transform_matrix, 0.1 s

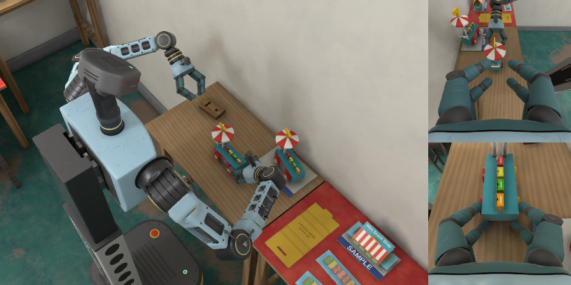R 447 -123 36, 2 77 -64, 100 -3 0, 55, tips 19 -35 130, 19 37 131, -19 29 131, -19 -27 130. L 439 132 245, -4 -82 -57, -100 3 2, 26, tips 19 21 131, 19 -21 131, -19 -21 131, -19 21 131. Base. Camera -230 -840 1578, 35 46 -81, 78 -63 -2
right matrix: 0.015 1.000 0.021 0.447 0.642 -0.025 0.766 -0.123 0.767 0.002 -0.642 0.036; gripper: 0.055; thumb: 0.019 -0.035 0.130; index: 0.019 0.037 0.131; middle: -0.019 0.029 0.131; ring: -0.019 -0.027 0.130
left matrix: -0.006 -0.999 -0.036 0.439 -0.574 0.033 -0.818 0.132 0.819 0.016 -0.573 0.245; gripper: 0.026; thumb: 0.019 0.021 0.131; index: 0.019 -0.021 0.131; middle: -0.019 -0.021 0.131; ring: -0.019 0.021 0.131
base: 0.000 0.000 0.000

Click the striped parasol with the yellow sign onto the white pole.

right matrix: 0.016 1.000 0.020 0.447 0.642 -0.025 0.766 -0.134 0.767 0.001 -0.642 0.058; gripper: 0.081; thumb: 0.019 -0.048 0.130; index: 0.019 0.050 0.131; middle: -0.019 0.046 0.131; ring: -0.019 -0.046 0.130
left matrix: -0.006 -0.999 -0.036 0.439 -0.574 0.033 -0.818 0.132 0.819 0.016 -0.574 0.245; thumb: 0.019 0.022 0.131; index: 0.019 -0.022 0.131
base: 0.000 0.000 -0.001
